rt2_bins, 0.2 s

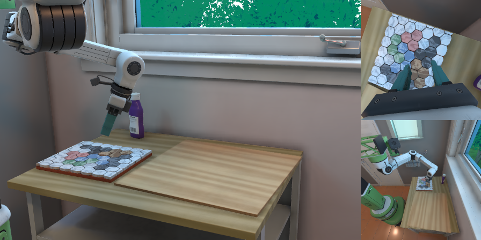R 760 86 97, -11 38 -92, 95 30 1, 52. Base. Camera -498 -452 496, 94 22 -27, 22 -98 -2

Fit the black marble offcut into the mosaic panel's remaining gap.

0 118 110 148 128 128 128 114 128 128 128
